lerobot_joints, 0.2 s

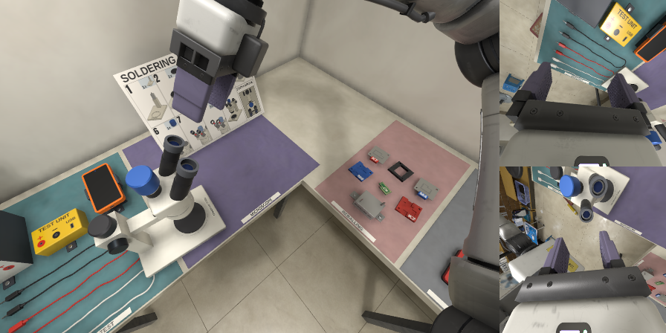R joints 122 36 -90 102 -45 76 28, 437 -59 403, -9 50 -86, 63 -64 -43, 52. L joints 104 73 -86 101 97 -106 63, 460 459 254, 0 0 -100, 56 -83 0, 94. Torso joints 223. Base. Camera 222 -28 575, 48 -22 -85, -42 -91 0
{"right_j1.pos": 121.6, "right_j2.pos": 35.9, "right_j3.pos": -90.1, "right_j4.pos": 101.6, "right_j5.pos": -45.1, "right_j6.pos": 76.2, "right_j7.pos": 28.0, "right_grip.pos": 55, "left_j1.pos": 103.8, "left_j2.pos": 73.4, "left_j3.pos": -86.2, "left_j4.pos": 101.3, "left_j5.pos": 97.5, "left_j6.pos": -106.0, "left_j7.pos": 63.4, "left_grip.pos": 100, "t1.pos": 223.0, "forward.pos": 0.0, "left.pos": 0.0, "turn_left.pos": 0.0}

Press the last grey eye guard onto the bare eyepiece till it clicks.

{"right_j1.pos": 121.6, "right_j2.pos": 35.9, "right_j3.pos": -90.1, "right_j4.pos": 101.9, "right_j5.pos": -45.2, "right_j6.pos": 76.0, "right_j7.pos": 28.1, "right_grip.pos": 55, "left_j1.pos": 103.8, "left_j2.pos": 73.4, "left_j3.pos": -86.2, "left_j4.pos": 101.4, "left_j5.pos": 97.5, "left_j6.pos": -106.0, "left_j7.pos": 63.4, "left_grip.pos": 100, "t1.pos": 223.0, "forward.pos": 0.0, "left.pos": 0.0, "turn_left.pos": 0.0}
